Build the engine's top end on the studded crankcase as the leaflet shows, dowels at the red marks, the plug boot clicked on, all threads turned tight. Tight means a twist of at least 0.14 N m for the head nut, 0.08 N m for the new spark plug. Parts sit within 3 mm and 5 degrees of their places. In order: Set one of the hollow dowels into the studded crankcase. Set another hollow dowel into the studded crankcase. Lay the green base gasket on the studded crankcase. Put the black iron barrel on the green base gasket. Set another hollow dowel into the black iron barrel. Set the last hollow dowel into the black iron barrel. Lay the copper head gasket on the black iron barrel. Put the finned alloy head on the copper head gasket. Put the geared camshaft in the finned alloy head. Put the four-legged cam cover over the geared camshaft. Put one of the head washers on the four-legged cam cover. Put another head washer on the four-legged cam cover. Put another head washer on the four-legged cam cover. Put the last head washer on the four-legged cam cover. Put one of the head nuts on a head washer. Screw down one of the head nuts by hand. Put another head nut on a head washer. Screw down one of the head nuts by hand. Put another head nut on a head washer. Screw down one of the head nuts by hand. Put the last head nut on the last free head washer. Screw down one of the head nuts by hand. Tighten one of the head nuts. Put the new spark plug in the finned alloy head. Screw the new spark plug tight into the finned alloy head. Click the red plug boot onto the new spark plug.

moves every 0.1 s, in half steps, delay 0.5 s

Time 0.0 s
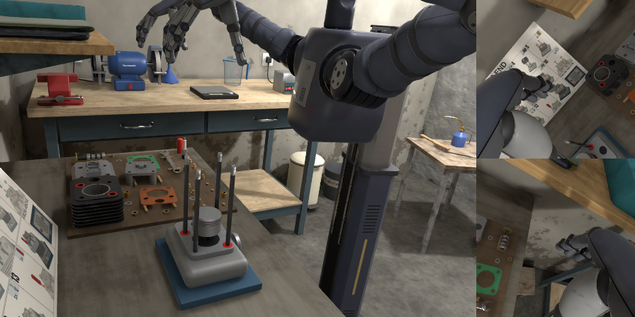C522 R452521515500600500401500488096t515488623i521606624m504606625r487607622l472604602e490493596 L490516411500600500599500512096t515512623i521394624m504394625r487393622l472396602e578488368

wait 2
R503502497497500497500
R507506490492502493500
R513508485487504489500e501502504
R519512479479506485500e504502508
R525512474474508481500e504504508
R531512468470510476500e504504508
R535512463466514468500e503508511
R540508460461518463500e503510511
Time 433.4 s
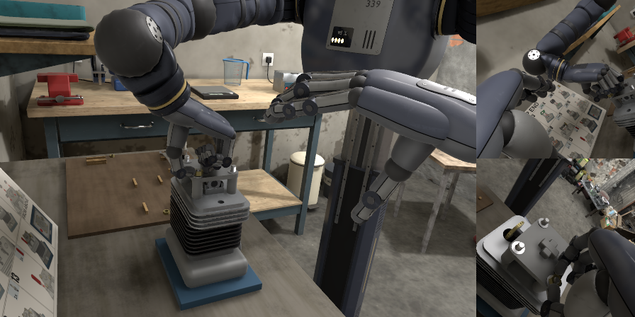C522 R491557379502600500578499563003t518533607i518560608m506543573r490540565l479539559e480499436 L524529333449576540560565453096t515512623i521394624m504393625r487393621l472397603e613526355

R493500502500608500500i501493497m500500497l500500498e419510598
R493500502500610500500t501507497m500500497r500500497l500500498
R495500503500608500500i501492496m500500497r500500497l500500498
R495500503498600499500t500506497m500500497l500501498e453482584
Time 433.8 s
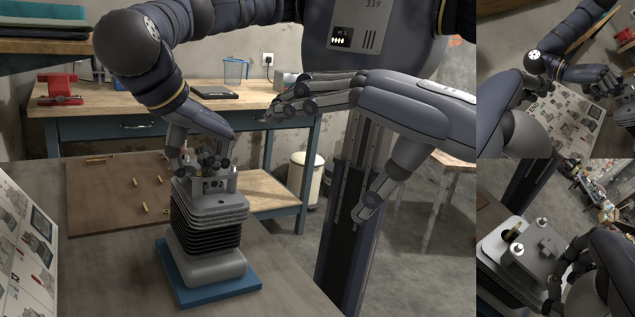C522 R491557378501600500587499549002t518535605i518560607m506543571r490540563l479539558e477501439 L524529333449576540560565453096t515512623i521394624m504393625r487393621l472397603e613526355

R495502503498592499500m500500497r500501497l500501498e464460562
R497502503498584499500l500501498
R497502503498576499500m500501498
R497502501500570500500t500505498i501493497r500501499e493490517
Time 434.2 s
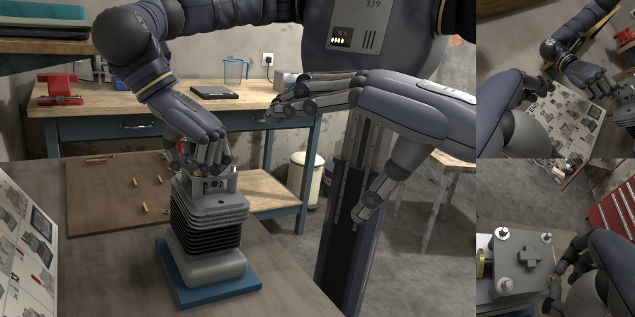C522 R490557378500600501596501474001t518536605i518560608m506543568r490540560l479540555e461503459 L524529333449576540560565453096t515512623i521394624m504393625r487393621l472397603e613526355

R497500501500558500500t500502499i500497499m500501500
R497500501498546499500t500499500i500501500m500499501r500500501l500500501
R498500499499528502500t500498500i500502500
Rt500497500i499504500
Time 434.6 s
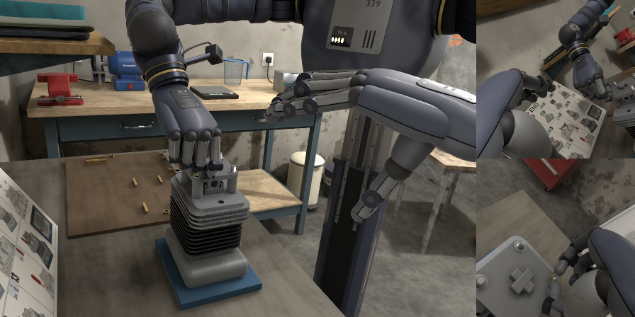C522 R490557379500600501563501422001t518536605i518560608m506544565r490541558l478541552e453497472 L524529334449576540560565453096t515512623i521394624m504393625r487393621l472397603e613526355

Rt500497500
R500500500i500502500
R500500500t500498501m500500504r500499502l501499502
Rt500498501m500500506r500499504l501499504
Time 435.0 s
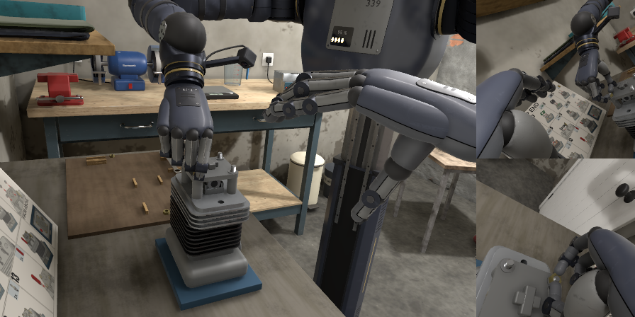C522 R489557379501600500516500401002t518536605i518560608m506544564r490542557l478541552e452495475 L524529334449576540560565453096t515512623i521394624m504393625r487393621l472397603e613525355

Rm500500506l500500503
Rm500500506l500500503
Rt500499500r500500502
Rl500500502
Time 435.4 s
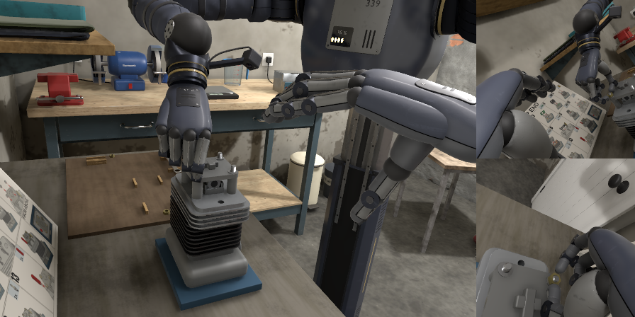C522 R489557379500600500512500401006t518533605i518564608m506543564r490541558l478541552e452495475 L523529333449576540560565453096t515512623i521394624m504393625r487393621l472397603e613525355

Rr500500504l500499503
R500500500500486500500t500501500i500499500r500500502l500500501
R500500500500470500500r500500502l500499501
R499500502500454500500
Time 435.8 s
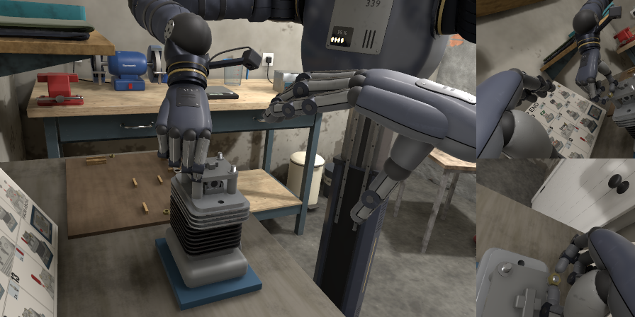C522 R489557379500600500512500401008t518531606i518564608m506543571r490540561l478540556e452495475 L524529334449576540560565453096t515512623i521394624m504393625r487393621l472397603e613525355

R500498500501438498500l501499501
R500500500501430498500
R500500500498422499500e516542476
R503500499498416499500
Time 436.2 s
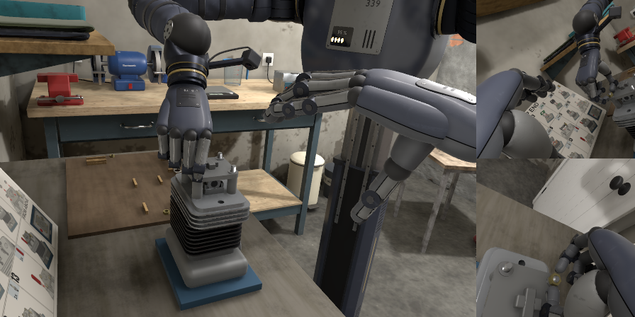C522 R489557379500600500516500401009t518530606i518564608m506543574r490540565l478540559e452495475 L524529333449576540560565453096t515512623i521394624m504393625r487393621l472397603e613525355

R503502499500408500500
R503500499500398500500
R503500499500392500500
R504500499499388502500e571484399
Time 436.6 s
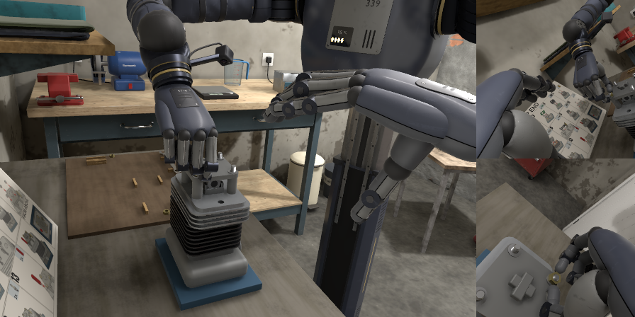C522 R489557379500600501555501417007t518531606i518563608m506543574r490540566l479539560e453497473 L524529334449576540560565453096t515512623i521394624m504393625r487393621l472397603e613525355

R504500499499392502500
R504498501499400502500
R501498503499416502500t500504500i501495500
R499500502501440503500
